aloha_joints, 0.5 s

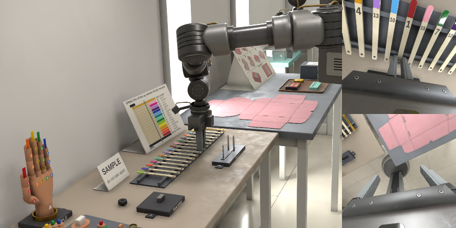R joints 139 17 -124 139 -46 20 -155, 356 -151 296, 0 0 -100, 0 -100 0, 110. L joints 87 36 -116 97 -63 -6 -16, 506 286 29, 0 1 -100, 23 -97 -1, 11. Torso joints 767. Camera -532 1737 665, 60 -75 -28, -79 -61 -6
[1.521, 0.623, -2.018, 1.695, -1.107, -0.100, -0.283, 0.10, 2.425, 0.304, -2.158, 2.419, -0.795, 0.350, -2.703, 1.00, 0.767]

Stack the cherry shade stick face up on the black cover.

[1.663, 0.685, -2.070, 1.896, -1.134, -0.065, -0.713, 0.00, 2.434, 0.307, -2.155, 2.417, -0.796, 0.363, -2.705, 1.00, 0.763]
